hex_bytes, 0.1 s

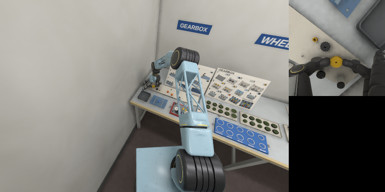R 99 924 875, -5 100 -1, -99 -5 -16, 31, tips 0 -30 158, 30 117 163, 0 24 159, -30 119 162. Base. Camera 931, 0 78 63, 100 0 0

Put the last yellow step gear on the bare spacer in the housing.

8237F377A8018037D5E538008008008008008008008008008007E081A800800800
